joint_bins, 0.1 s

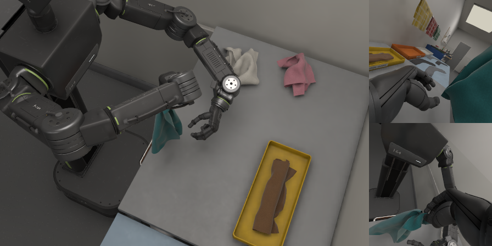R joints 121 20 -111 84 156 -81 -86, 438 -7 1207, 0 0 -100, -73 68 0, 0, tips 14 34 104, 19 46 105, 5 45 104, -9 36 47, -18 35 43. L joints 57 30 -71 64 142 -64 -16, 507 20 995, -70 -64 -32, -68 74 1, 22, tips 13 -22 104, 20 -56 105, 5 -56 105, -8 -34 56, -18 -33 50. Torso joints 795. Base. Camera 737 -531 2172, -20 42 -88, 91 42 -1

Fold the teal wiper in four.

131 127 123 128 132 129 125 0 128 128 128 128 128 128 128 128 128 128 128 128 128 128 128 129 128 127 128 128 127 129 70 128 128 128 128 128 128 128 128 128 128 128 128 128 128 128 128 128 128 128
